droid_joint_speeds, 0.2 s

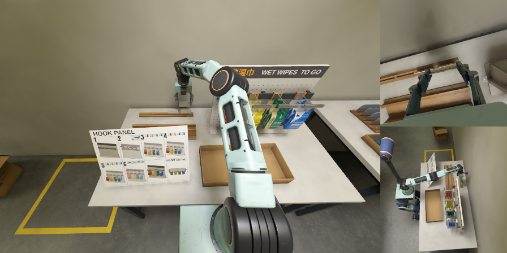R joints 2 66 40 52 -44 61 -148, 739 160 126, 22 1 -98, 0 -100 -1, 77. Torso joints 321. Base. Camera -1 133 715, 66 -1 -75, -2 -100 0

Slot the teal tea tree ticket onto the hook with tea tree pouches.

[0.00, 0.01, 0.00, -0.01, 0.00, 0.00, 0.00, 0.45, 0.000, 0.001, -0.052, 0.00]
